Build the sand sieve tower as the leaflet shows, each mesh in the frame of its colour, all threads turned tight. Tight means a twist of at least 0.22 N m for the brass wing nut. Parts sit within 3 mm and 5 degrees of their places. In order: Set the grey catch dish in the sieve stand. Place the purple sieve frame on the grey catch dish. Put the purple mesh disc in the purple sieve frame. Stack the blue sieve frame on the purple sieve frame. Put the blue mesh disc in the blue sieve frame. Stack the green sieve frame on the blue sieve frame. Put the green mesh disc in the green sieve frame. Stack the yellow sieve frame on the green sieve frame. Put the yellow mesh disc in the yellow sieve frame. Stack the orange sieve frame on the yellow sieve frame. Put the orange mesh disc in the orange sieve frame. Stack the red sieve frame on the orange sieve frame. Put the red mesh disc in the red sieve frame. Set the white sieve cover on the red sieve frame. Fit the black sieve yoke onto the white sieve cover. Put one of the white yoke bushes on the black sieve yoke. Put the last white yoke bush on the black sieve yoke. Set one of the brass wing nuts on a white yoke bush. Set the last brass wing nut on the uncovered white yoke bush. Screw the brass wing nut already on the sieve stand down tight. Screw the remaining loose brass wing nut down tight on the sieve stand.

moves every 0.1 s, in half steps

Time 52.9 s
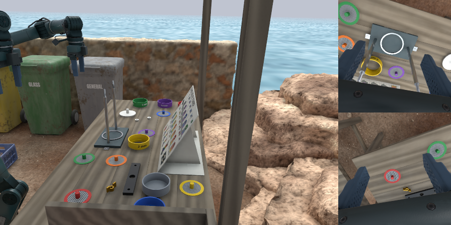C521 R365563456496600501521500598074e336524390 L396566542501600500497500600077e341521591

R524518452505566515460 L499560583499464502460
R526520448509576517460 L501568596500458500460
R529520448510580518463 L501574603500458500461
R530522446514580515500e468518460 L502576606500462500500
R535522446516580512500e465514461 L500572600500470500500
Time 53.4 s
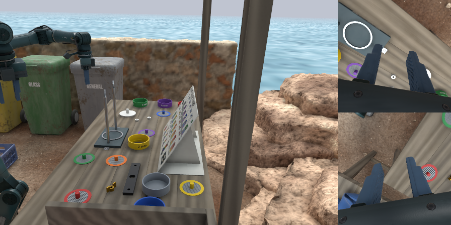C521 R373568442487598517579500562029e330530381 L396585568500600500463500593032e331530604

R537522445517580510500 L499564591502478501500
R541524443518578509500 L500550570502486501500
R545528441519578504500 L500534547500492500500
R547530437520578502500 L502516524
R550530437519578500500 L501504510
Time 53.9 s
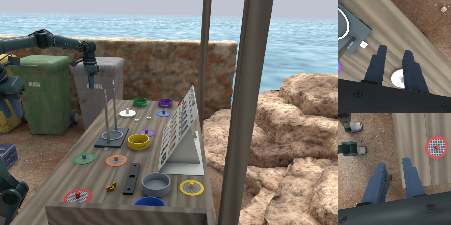C521 R384575426502592539600500494024e319536370 L396595582500600500454500589025e326535609

R549532441518576497500
R547532449517570494500
R536526459513554494500
R525518473508536495500
R513510487504520498500
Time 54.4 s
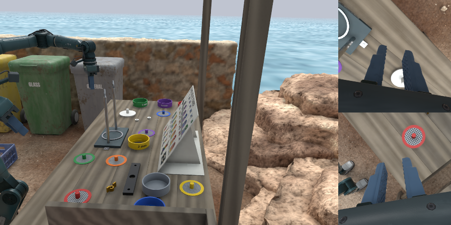C521 R394582415526587542585500447024e310540365 L396595582500600500454500589025e326535609

hold
R500502500
hold
hold
R500504500 L500504500
R500514500e500508500 L500516500e501508498
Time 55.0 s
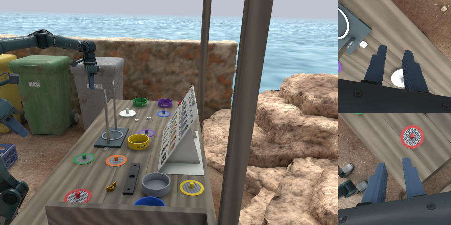C521 R394583415527587542584500446024e310541364 L396595582500600500454500589025e326536609

R500528500e500524500 L500530500e501524498
R500542500e500540500 L500542500e501540498
R500552500e500548500 L500552500e500550500
R500558500e498552499 L500558500e503552499
R500552500e500548500 L500552500e500546500
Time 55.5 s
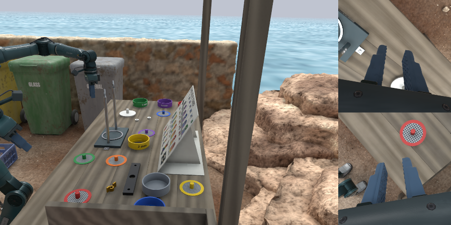C521 R394596415527587542584500446024e310551364 L396608582500600500454500589025e326546609

R500546500e500544500 L500546500e500544500
R500546500e500546500 L500546500e500546500
R500546500e500546500 L500546500e500548500
R500544500e500546500 L500542500e500546500
R500544500e500546500 L500544500e500546500
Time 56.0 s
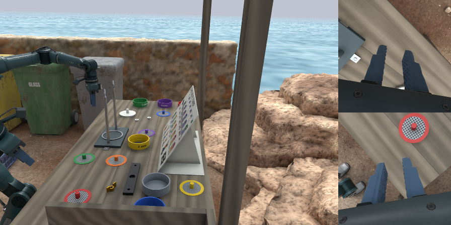C521 R394606415527587542584500446024e310563364 L396619582500600500454500589025e326558609

R500542500e500546500 L500542500e500544500
R500534500e500540500 L500534500e500540500
R500520500e500526500 L500518500e500526500
hold
hold
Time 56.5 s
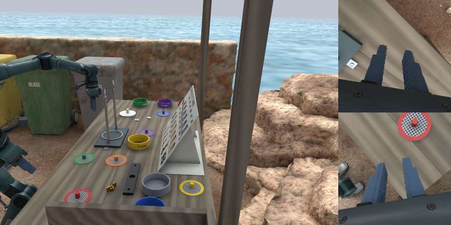C521 R394613415527587542584500446024e310571364 L396625582500600500454500589025e326566609

hold
hold
hold
B501501500
B506504500
R500500500 B512509500
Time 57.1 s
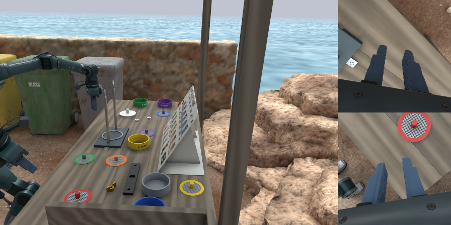C521 R395613416527587542584500446024e310571365 L397625583500600500454500589025e327566610

B519514500
B526519500
B532523499
B537527499
B541531499
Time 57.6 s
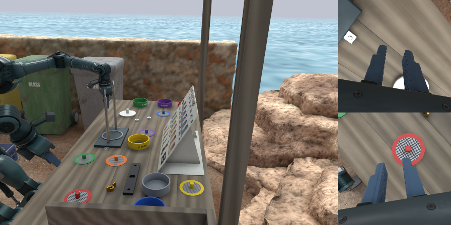C521 R409613425527587542584500446024e325571374 L411626592500600500455500589025e342566619

B545534500
B548536500
B550537500
B552538499
B552538499
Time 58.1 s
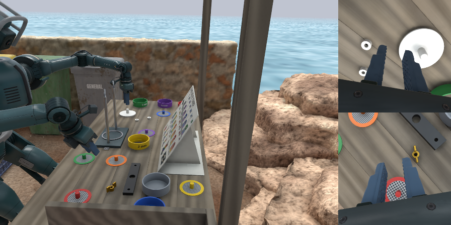C521 R438613444527587542584500446024e351571392 L441626611500600500455500589025e368566637

B552538499
B551538499
B549536499
B547534500
B543532500
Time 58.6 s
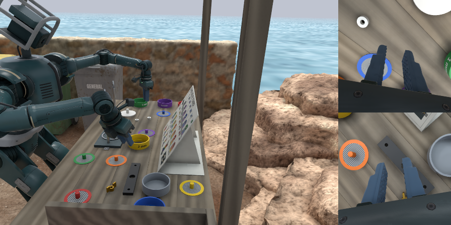C521 R465613462527587542584500446024e378571410 L468626628500600500455500589025e396566655

B538529500
B533525499
B528520500
B522516500
B516511500
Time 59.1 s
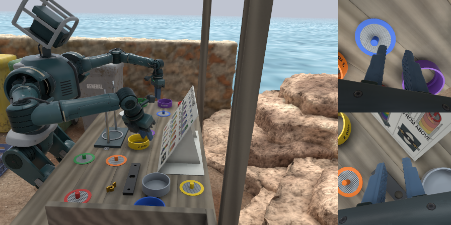C521 R480613472527587542584500446024e395571422 L483626638500600500455500589025e413566666

B509507499
hold
hold
hold
hold
hold
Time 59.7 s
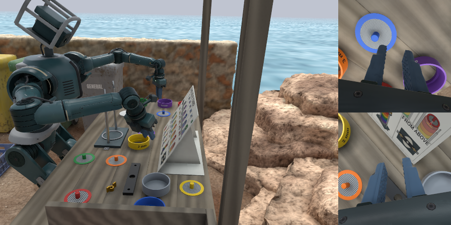C521 R482613473527587542584500446024e397571423 L485626640500600500455500589025e415566668

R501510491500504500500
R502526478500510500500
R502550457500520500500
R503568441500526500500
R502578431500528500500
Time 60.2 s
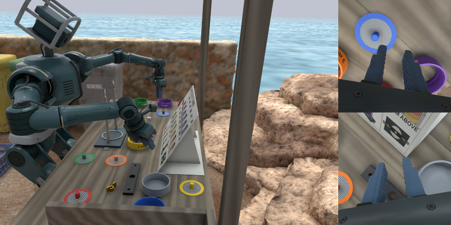C521 R482623465532587538576500435024e393573421 L485626640500600500455500589025e416566668

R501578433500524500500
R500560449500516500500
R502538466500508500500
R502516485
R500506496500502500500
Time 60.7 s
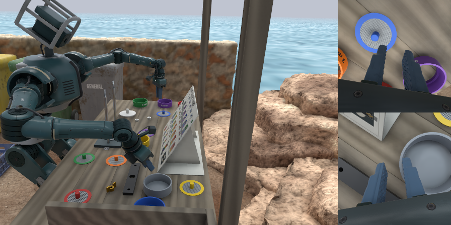C521 R483636454536587534568500426024e390577420 L485626640500600500455500589025e416566668

hold
hold
R506502494
R514504485
R522508478
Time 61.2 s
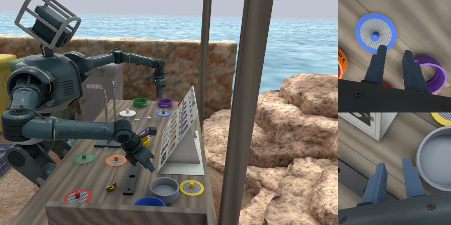C521 R483636453537587534567500426024e390577420 L485626640500600500455500589025e416566668

R528510473498500499500
R528518473
R523526477
R513536487
R506540494
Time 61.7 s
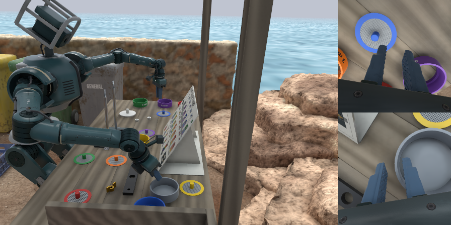C521 R490642446537587533567500426024e396580423 L485626640500600500455500589025e416566668

R500536500
R500524500
hold
R500502500
hold
R500500500500500500476
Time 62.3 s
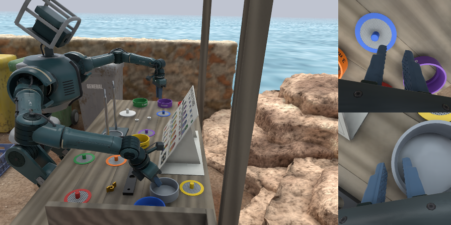C521 R490647446537587533567499426024e396582423 L485626640500600500455500589025e416566668

hold
hold
hold
hold
hold
hold
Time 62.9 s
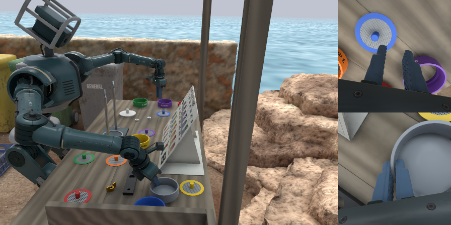C521 R490647446537587533567500426006e396582423 L485626640500600500455500589025e416566668

hold
R500486500 L508506510
R500466500 L518512525
R498434503501496498500e492474493 L536524549
R493408508500490500500e492466493 L552534569500498500500
R486388520500476500500e496464495 L559542577
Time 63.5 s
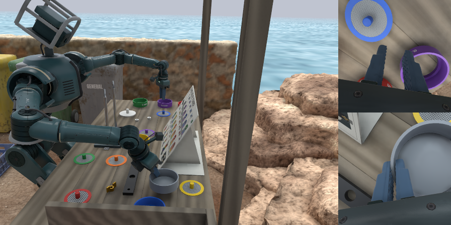C521 R489635447536587535569500428006e395577422 L492630649500600500455500589025e419568665

R479382532500462500500 L557540576
R472382544500450500500 L544530559
R468388553498444499500 L528518538
R466398561498436499500 L515508518
R464410567500432500500
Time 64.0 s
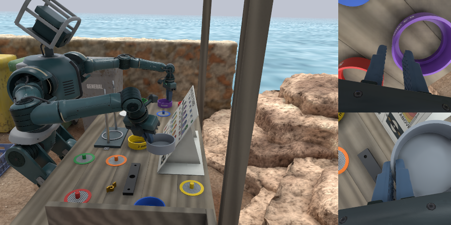C521 R482606458518587546594499465006e398570424 L501637662500600499454500589025e427573657

R463428573500428500500
R462444580500426500500
R463466585500424500500e548478536
R464486588499424502500e554486542
R465506589499424502500e550498544
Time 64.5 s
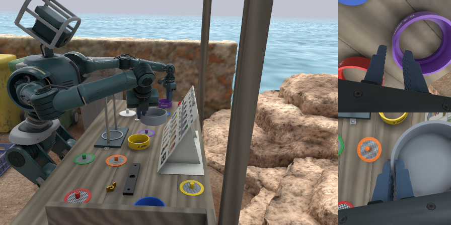C521 R472593479485587547595499531006e411564432 L502637662500600500454500589025e427573657

R465522589500426500500e556506547
R468536588500428500500e548514548 L500502500
R466546587500430500500e551512554
R465556586500432500500e548514557
R466558584500434500500e544504559
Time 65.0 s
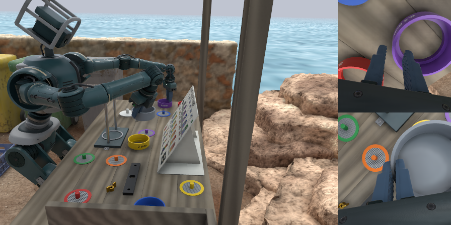C521 R464602500461587530561500579006e424567446 L502637662500600500454500589025e427573657

R463564581500434500500e539508559
R461568577500434500500e539520563
R456572574500436500500e533516562
R451574571500438500500e531512565
R443572564501438498500e526514562
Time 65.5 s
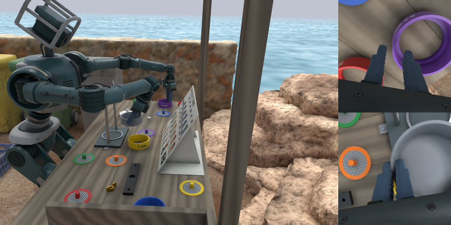C521 R452621523450587500500501600006e434570463 L502637662500600500454500589025e427573657

R434572559503440499500
R429564544500448500500
R429552532500456500500
R444534520500470500500
R463520511502482501500
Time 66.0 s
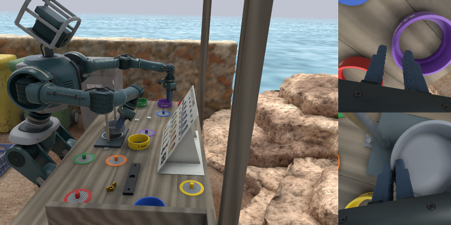C521 R435637533455587478457501590006e437577474 L502637662500600500454500589025e427573657

R484508504502492501500 L500500500
hold
hold
R500498500 L497504498
R500500500 L494510494
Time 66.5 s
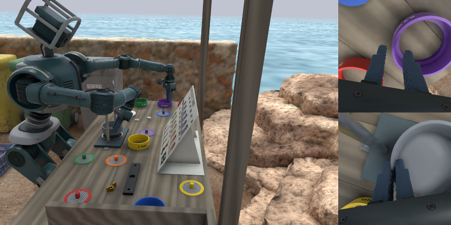C521 R433638534456587477454500589006e438577475 L501638662500600500454500589025e427573657

R498508499 L492518493
R497518498 L492524493
R497524498 L493530496
R498524499 L497532498
R500520500 L499526502
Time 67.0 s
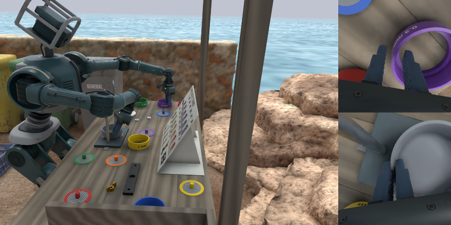C521 R432643533456587477454500589006e437580474 L500644660500600500454500589025e426575658

R500514500 L500516500
R500508500 L500508500
hold
hold
R500502500500500500515 L500500500500500500475
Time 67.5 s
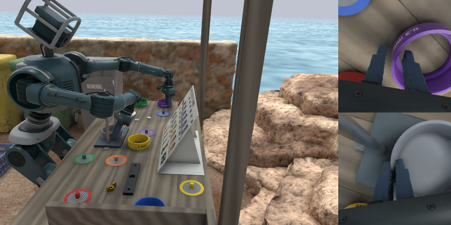C521 R432644533455587477454500589006e437581475 L500646661500600500454500589025e426576658

hold
hold
hold
hold
hold
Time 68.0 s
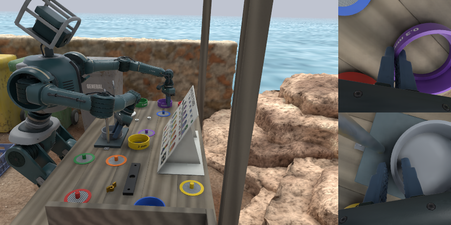C521 R432644533455587477454500589021e437581475 L500646661500600500454500589004e426576658

hold
hold
R500486500 L500486500
R503468499500502500500 L499468497502498501500
R511446497500516500500 L498440487500492500500
R523432493499534502500e494462471 L491424472500484500500
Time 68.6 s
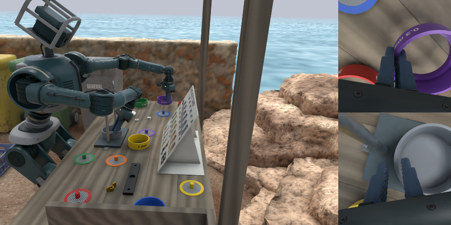C521 R434636533454587481461500592021e437578473 L500638659500600500451500587004e426574659

R548438482499554502500 L480424437500476500500
R567452470500568504503 L469436404502472501500
R575468456500576504500 L464450385500472500500
R576478448501576503500 L462458381500472500500e498472499
R569486439502576501500 L461468379499474502500e506476490
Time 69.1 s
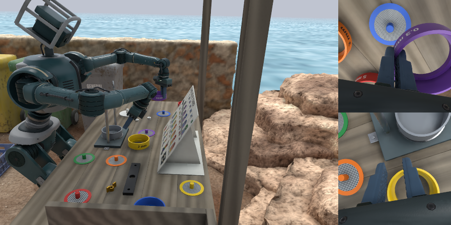C521 R451626523449585512523500597024e433573460 L491623633501600501431500572004e422565662

R566492430502574501500 L461474374499476502500e517480480
R558498418502574501500 L462478372499476502500e520482475
R552504410502572501500 L463482375499476502500e528482465
R544508400500570500500 L463490375499476502500e533484457
R537512396500568500500 L464496373500474500500
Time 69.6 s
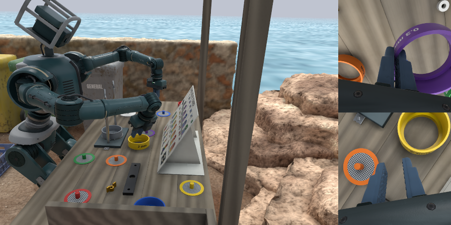C521 R465626500467585542578499562024e420574441 L481619600500600501417500556004e428560654

R528516391500566500500 L464502373500474500500
R524518386498564499500e435500442 L464506373500474500500
R521518384498562499500e430500449 L460514376500472500500
R520518381498560499500e435500456 L456518378500472500500
R517520379498560499500 L447522382497472501500
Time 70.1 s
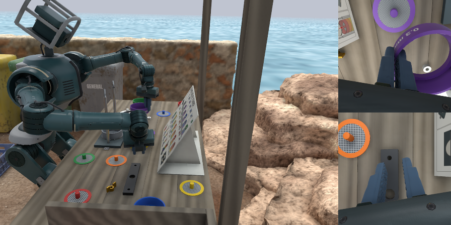C521 R471631469495585552600499510024e402574426 L471622568500600501406500534004e438558636

R515522378497560501500 L439524388497470501500
R514520375499560502500 L424524401500470500500e520496428
R514518375498560499500 L411524416500470500500e514492434
R515516374497562501500 L402518441500474500500
R516512377497562501500 L405512464499480502500
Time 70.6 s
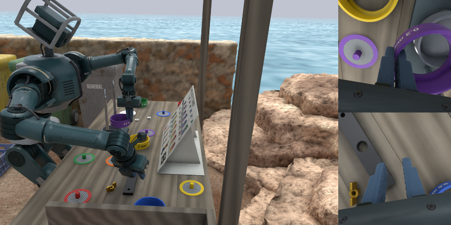C521 R475636436523586546590500455024e389575420 L449628546501600501401500510004e443557619

R520506386499558502500 L428508485499486502500
R522502401499552502500 L455504494499492502500
R522498432498540499500 L479500499
R518496459498526499500
R509496482
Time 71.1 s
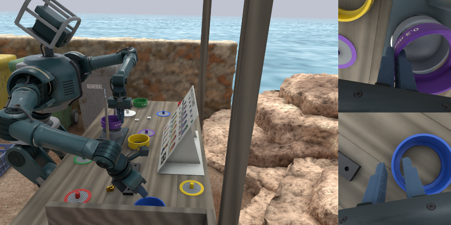C521 R479636417537586534568500426024e387576419 L441629544500600500400500505004e443557617

R503498495500504500500
hold
hold
L499510502
L499522502
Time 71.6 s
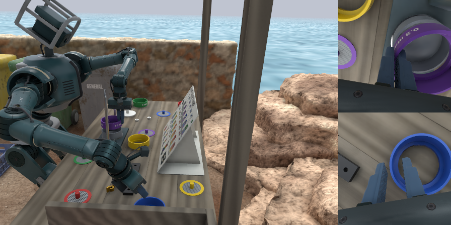C521 R479636417538586534567500426024e388576419 L441630545500600500400500505004e443557617

L497526501
L498524499
L500520500
L500514500500500500517
L500508500
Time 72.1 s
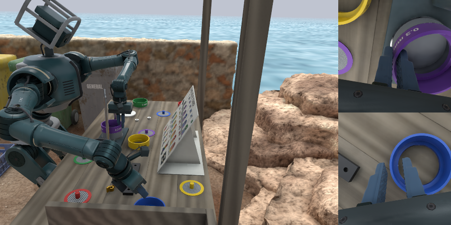C521 R479636417537586534567500426024e388576419 L441635545500600500400500505013e444560617

L500502500
hold
hold
hold
L500484500
L503468499500502500500
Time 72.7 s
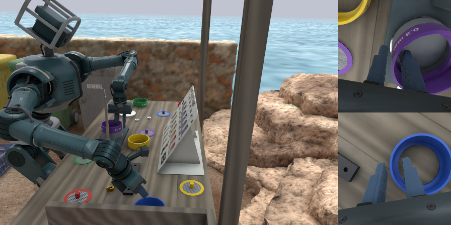C521 R479636417538586534567500426024e388576419 L441635545500600500400500505021e444560617

L512452500493518500500
L522448502483538501500
L546462513473554507500
L568488527467564513514
L584518543465560516500
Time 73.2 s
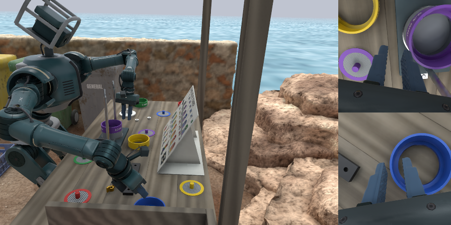C521 R479636417538586534567500426024e388576419 L450625547492598484408499540025e442563629

L586538554465552519500
L583548557467544520500
L574546551473538519500
L554534535482528515500
L534520518488518509500
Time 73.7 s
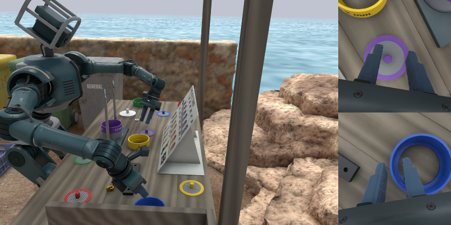C521 R479636417537586534567500426024e388576419 L468634560468589467428500569035e440579636

R500500500 L516508505493510503500
hold
L500500500
hold
L500504500502500501500
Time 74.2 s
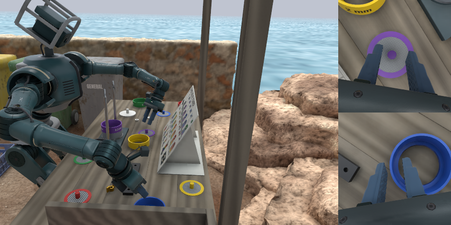C521 R479636417538586534567500426024e388576419 L471636561464587466432500574035e440581634

L498520499
L497538498
L497548498
L498546499e503514490
L500536500e501510494
